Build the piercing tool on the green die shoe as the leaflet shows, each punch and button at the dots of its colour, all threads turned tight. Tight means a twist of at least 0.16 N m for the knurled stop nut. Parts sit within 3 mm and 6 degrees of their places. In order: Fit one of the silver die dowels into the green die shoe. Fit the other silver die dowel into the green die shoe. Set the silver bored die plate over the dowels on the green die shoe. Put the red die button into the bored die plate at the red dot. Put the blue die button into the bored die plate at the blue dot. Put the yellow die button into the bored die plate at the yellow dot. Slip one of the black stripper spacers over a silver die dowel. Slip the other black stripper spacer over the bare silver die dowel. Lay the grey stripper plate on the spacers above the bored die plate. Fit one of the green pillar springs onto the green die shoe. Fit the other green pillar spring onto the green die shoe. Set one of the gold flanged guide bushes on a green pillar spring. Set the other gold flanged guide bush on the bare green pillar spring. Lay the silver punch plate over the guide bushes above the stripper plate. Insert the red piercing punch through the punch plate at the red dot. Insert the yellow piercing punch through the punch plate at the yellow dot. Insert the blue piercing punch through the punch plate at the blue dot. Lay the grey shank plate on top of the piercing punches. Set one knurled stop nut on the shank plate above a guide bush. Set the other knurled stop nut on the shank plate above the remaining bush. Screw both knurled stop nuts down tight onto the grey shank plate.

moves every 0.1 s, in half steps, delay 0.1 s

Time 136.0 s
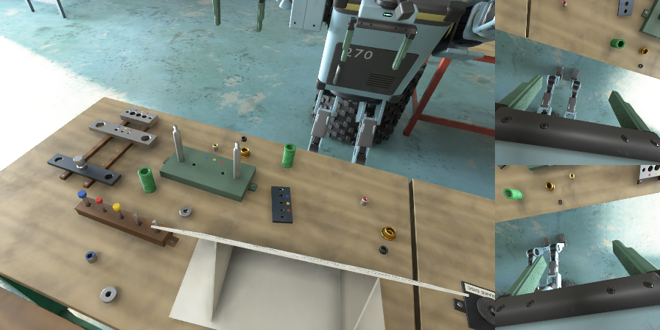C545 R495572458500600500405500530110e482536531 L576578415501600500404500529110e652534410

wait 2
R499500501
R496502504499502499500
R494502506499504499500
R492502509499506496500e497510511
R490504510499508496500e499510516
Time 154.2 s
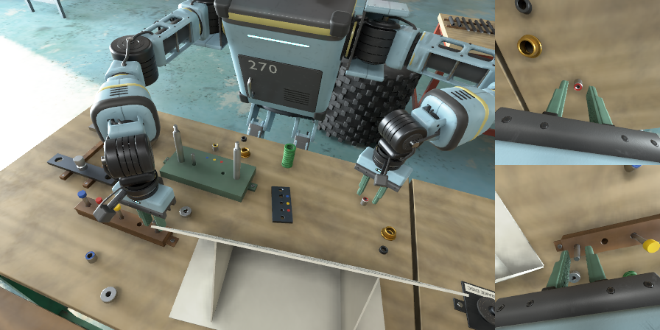C545 R450641340500600501407499536017e435580415 L584646368501600500427500568032e655574392

hold
hold
R500496500
R500478500
R500456500
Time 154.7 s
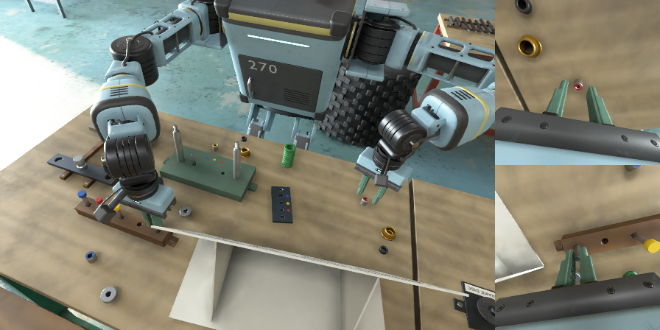C545 R450641340500600501407499536009e434579415 L584647368501600500427500568032e655574392

R501428501
R504414507500506500500
R523428534500522500500e469460517
R546460564500538500500e451472528
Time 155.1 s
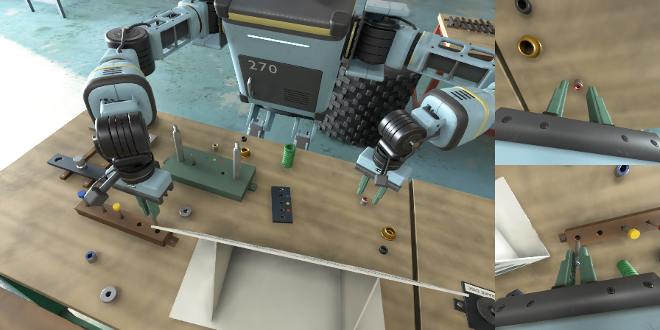C545 R451625341500600500408500540009e431572417 L584646368500600500427500568032e655574392

R559484583501550499500e447484535
R563500590501556499500
R565506591501556499500
R566514590503556500500
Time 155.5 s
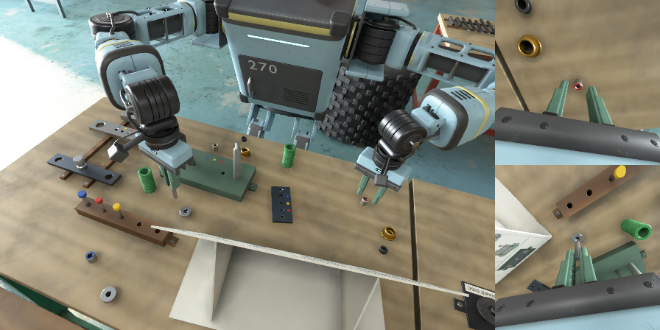C545 R463622358499600500429500570009e421570423 L584646368500600500427500568032e655574392

R566520590503556500500e486502512
R566524590501554499500e489504509
R562526585501552499500e493508504
R558530581501550499500e501512499
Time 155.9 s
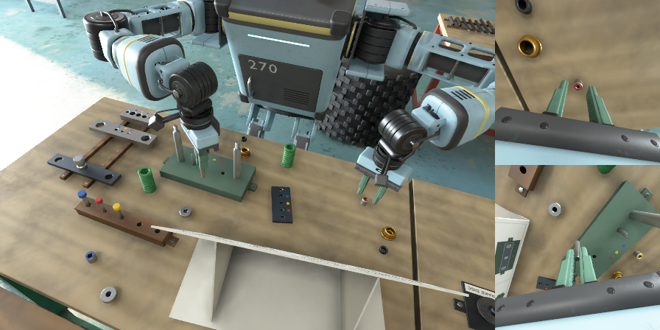C545 R478627377499600500462500593009e418571425 L584647368501600500427500568032e655575392

R542528557501536499500
R523530531501520499500
R510524513501510499500
hold
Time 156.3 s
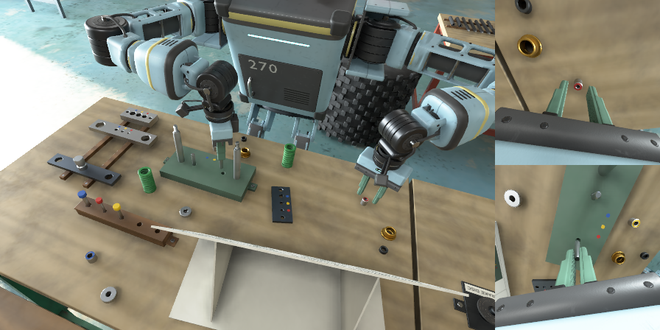C545 R485633387500600500485499599009e419574425 L584647368501600500427500568032e655574392

hold
hold
R501504499501500501500
R503508497
R503510497501500501500
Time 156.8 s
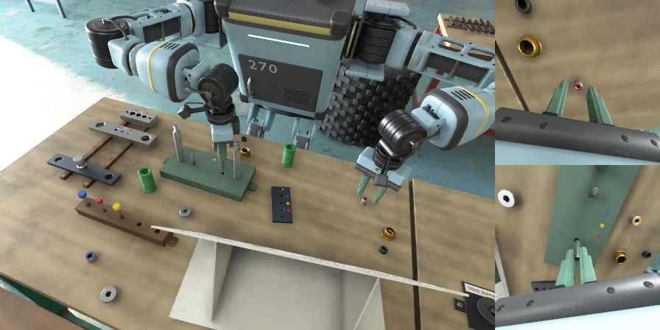C545 R486634387499600501485499599009e420574424 L584646368501600500427500568032e655574392

R501510499
R501510499
R500512500
R500516500
